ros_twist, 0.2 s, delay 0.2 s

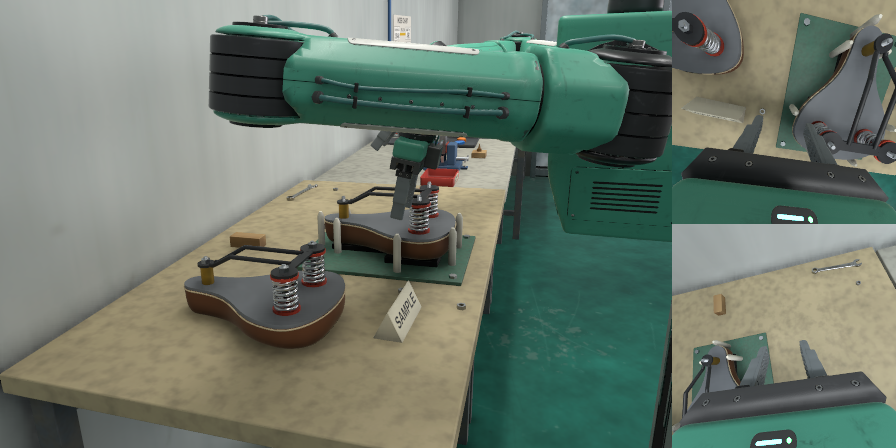R 513 -245 191, 61 1 -79, 2 -100 0, 46. L 378 59 139, 19 1 -98, 7 -100 1, 61. Base. Camera 118 969 414, 37 -88 -31, -93 -38 -3

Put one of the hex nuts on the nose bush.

right_twist: {linear: {x: 0.000, y: 0.002, z: 0.001}, angular: {x: 0.00, y: 0.00, z: 0.00}}
right_gripper: {position: 0.046}
left_twist: {linear: {x: -0.022, y: 0.072, z: -0.174}, angular: {x: -0.03, y: 0.31, z: 0.00}}
left_gripper: {position: 0.061}
cmd_vel: {linear: {x: 0.000, y: 0.000}, angular: {z: 0.00}}
